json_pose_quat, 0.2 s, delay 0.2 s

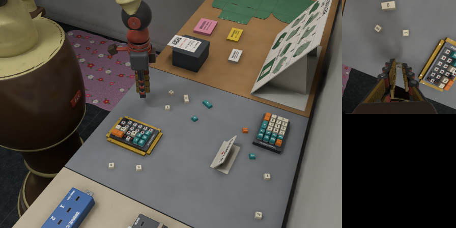R 414 78 68, -1 0 -100, 29 -96 0, 14. Base. Camera 708 -622 779, -18 65 -74, 96 27 0
{"arm": {"position": [0.414, 0.078, 0.068], "rotation": [0.001, -0.989, -0.148, 0.003], "gripper": 0.014}, "base": [0.000, 0.000, 0.000]}

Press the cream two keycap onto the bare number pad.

{"arm": {"position": [0.409, 0.032, 0.076], "rotation": [-0.003, -0.979, 0.205, 0.001], "gripper": 0.010}}
